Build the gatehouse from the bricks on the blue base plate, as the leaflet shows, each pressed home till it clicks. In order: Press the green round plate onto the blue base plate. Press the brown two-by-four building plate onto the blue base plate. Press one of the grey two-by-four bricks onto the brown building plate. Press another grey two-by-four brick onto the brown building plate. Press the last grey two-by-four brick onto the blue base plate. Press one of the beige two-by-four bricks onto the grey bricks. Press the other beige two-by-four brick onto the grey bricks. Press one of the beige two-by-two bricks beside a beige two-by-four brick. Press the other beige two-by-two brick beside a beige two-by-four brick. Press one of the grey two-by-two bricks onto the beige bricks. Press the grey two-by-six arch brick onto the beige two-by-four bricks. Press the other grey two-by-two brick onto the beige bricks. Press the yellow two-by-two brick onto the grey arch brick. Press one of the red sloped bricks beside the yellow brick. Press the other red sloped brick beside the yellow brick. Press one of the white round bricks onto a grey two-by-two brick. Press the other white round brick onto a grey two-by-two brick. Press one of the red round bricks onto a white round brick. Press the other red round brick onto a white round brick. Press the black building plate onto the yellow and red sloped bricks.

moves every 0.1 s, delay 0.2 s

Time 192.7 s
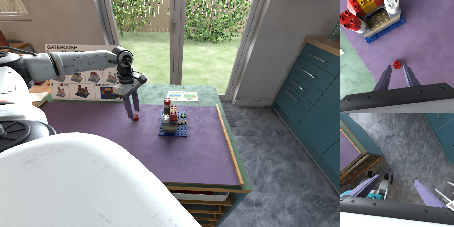C542 R601543227500600500567500426128e605507159 L458616381500600500462500407042e406539328 E548541

hold
L501506500
L501511500
L500512500
L500509500
L500505500
L500502500
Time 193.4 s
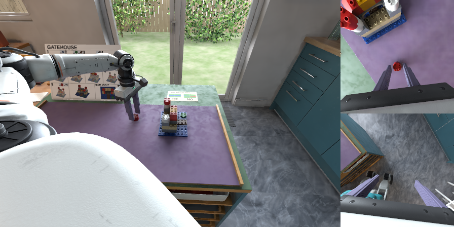C542 R601543227500600500567500426128e605506159 L458620381500600500462500407042e407539328 E548541

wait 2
L500500500500500500460
L500500500500500500460
L500500500500500500460
hold
L500500500500500500490
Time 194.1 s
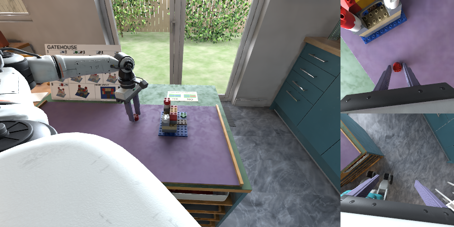C542 R601543227500600500567500426128e605507159 L459622381500600500462500407034e407540328 E548541

L500500500500500500490
L500500500500500500490
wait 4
L501485499500499500500
L505470498500497500500
L518460491500493500500
L532457483499488500500
L543462478499485500500
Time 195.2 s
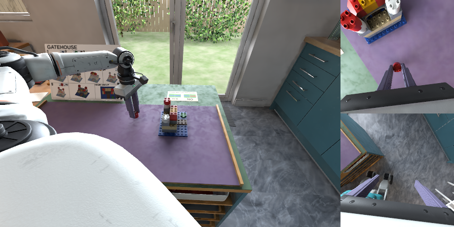C542 R601543227500600500567500426128e605507159 L460615380500600500464500407030e406539328 E548541

L550471475500484500500
Re500500500 L553478474500486500500e530500520
L551483475499489500500e532498520
L540493480499493500500
L527504486
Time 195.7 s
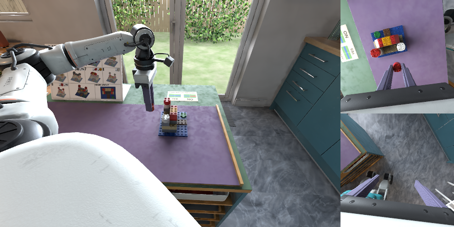C542 R601543227500600500567500426128e605506159 L483596368500600501490501401030e416540335 E548541

L513508493500500499500
L504507498
L500505500
L500504501
hold
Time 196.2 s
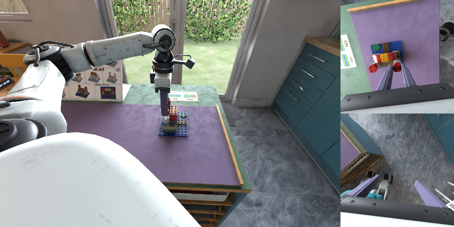C542 R601543227500600500567500426128e605507159 L496597362500600500496500400030e425540340 E548541

hold
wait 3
L500501499
L501503498
L501504498
L501504499
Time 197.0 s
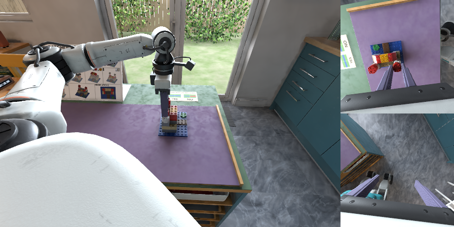C542 R601543227500600500567500426128e605507159 L496598362500600500496500400030e425540340 E548541

L500505500
L500507500
L500507500
L500509500
L500511500
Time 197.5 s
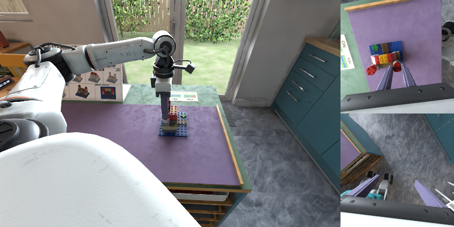C542 R601543227500600500567500426128e605507159 L496600362500600500496500400030e425541340 E548541

L500511500
hold
L500510500
L500506500
L500502500
L500501500
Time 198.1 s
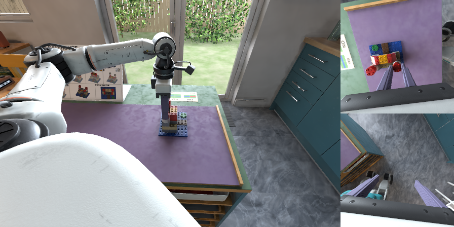C542 R601543227500600500567500426128e606507159 L497601362500600500496500400030e425541341 E548541

hold
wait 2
L500501500500500500515
L500501500500500500512
hold
hold
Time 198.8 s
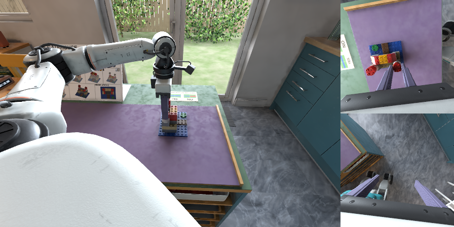C542 R601543227500600500567500426128e605507159 L496601362500600500496500400030e425541340 E548541

hold
hold
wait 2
L499492500500499500500
L496478500500498500500
L482474500500494500500
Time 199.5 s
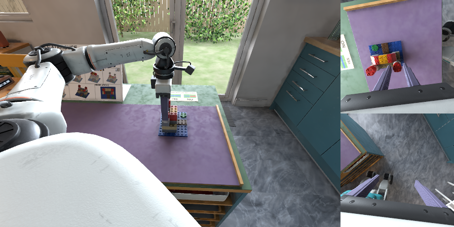C542 R601543227500600500567500426128e605507159 L496601362500600500496500400042e425541340 E548541

L459482499500487500500
L443494498499482500500
L437503498499479500500
L438508498500477500500
L438509498500475501500e459499459
